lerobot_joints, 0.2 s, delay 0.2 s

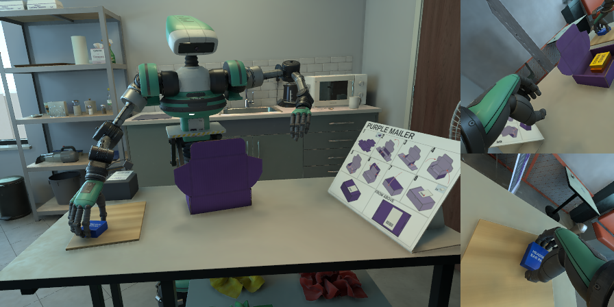R joints 34 38 -22 74 21 -63 37, 599 -411 31, -1 -1 -100, 90 -44 -1, 68, tips 15 6 125, 21 88 125, 4 89 125, -13 87 122, -28 87 109. L joints 48 101 -63 119 146 -16 -63, 459 322 210, 34 -25 -91, -75 51 -42, 32, tips 15 -24 124, 21 -70 125, 4 -70 125, -12 -71 121, -28 -73 109. Torso joints 285. Base. Camera 1509 -209 456, -94 24 -25, 26 97 -5
{"right_j1.pos": 33.8, "right_j2.pos": 38.3, "right_j3.pos": -21.8, "right_j4.pos": 74.0, "right_j5.pos": 21.4, "right_j6.pos": -63.0, "right_j7.pos": 37.3, "right_grip.pos": 71, "right_thumb_x.pos": 15.0, "right_thumb_y.pos": 5.6, "right_thumb_z.pos": 124.7, "right_index_x.pos": 21.1, "right_index_y.pos": 88.4, "right_index_z.pos": 125.4, "right_middle_x.pos": 3.8, "right_middle_y.pos": 89.5, "right_middle_z.pos": 125.3, "right_ring_x.pos": -12.6, "right_ring_y.pos": 87.0, "right_ring_z.pos": 121.8, "right_little_x.pos": -27.7, "right_little_y.pos": 87.1, "right_little_z.pos": 109.3, "left_j1.pos": 48.4, "left_j2.pos": 101.1, "left_j3.pos": -62.7, "left_j4.pos": 118.6, "left_j5.pos": 145.5, "left_j6.pos": -15.9, "left_j7.pos": -63.0, "left_grip.pos": 33, "left_thumb_x.pos": 14.9, "left_thumb_y.pos": -23.5, "left_thumb_z.pos": 124.2, "left_index_x.pos": 21.3, "left_index_y.pos": -70.0, "left_index_z.pos": 124.8, "left_middle_x.pos": 4.3, "left_middle_y.pos": -70.2, "left_middle_z.pos": 125.1, "left_ring_x.pos": -12.4, "left_ring_y.pos": -71.0, "left_ring_z.pos": 121.5, "left_little_x.pos": -27.7, "left_little_y.pos": -73.0, "left_little_z.pos": 108.8, "t1.pos": 284.5, "forward.pos": 0.0, "left.pos": 0.0, "turn_left.pos": 0.0}

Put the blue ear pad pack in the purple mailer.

{"right_j1.pos": 33.5, "right_j2.pos": 38.1, "right_j3.pos": -21.9, "right_j4.pos": 73.7, "right_j5.pos": 21.1, "right_j6.pos": -62.2, "right_j7.pos": 37.4, "right_grip.pos": 45, "right_thumb_x.pos": 15.0, "right_thumb_y.pos": 15.2, "right_thumb_z.pos": 124.7, "right_index_x.pos": 21.1, "right_index_y.pos": 80.4, "right_index_z.pos": 125.5, "right_middle_x.pos": 3.8, "right_middle_y.pos": 82.9, "right_middle_z.pos": 125.4, "right_ring_x.pos": -12.6, "right_ring_y.pos": 78.0, "right_ring_z.pos": 121.8, "right_little_x.pos": -27.6, "right_little_y.pos": 80.3, "right_little_z.pos": 109.1, "left_j1.pos": 48.4, "left_j2.pos": 101.1, "left_j3.pos": -62.8, "left_j4.pos": 118.6, "left_j5.pos": 145.6, "left_j6.pos": -15.9, "left_j7.pos": -63.1, "left_grip.pos": 33, "left_thumb_x.pos": 15.0, "left_thumb_y.pos": -23.4, "left_thumb_z.pos": 124.2, "left_index_x.pos": 21.3, "left_index_y.pos": -70.1, "left_index_z.pos": 124.8, "left_middle_x.pos": 4.3, "left_middle_y.pos": -70.2, "left_middle_z.pos": 125.1, "left_ring_x.pos": -12.4, "left_ring_y.pos": -71.0, "left_ring_z.pos": 121.4, "left_little_x.pos": -27.7, "left_little_y.pos": -73.1, "left_little_z.pos": 108.8, "t1.pos": 284.5, "forward.pos": 0.0, "left.pos": -0.1, "turn_left.pos": 0.0}
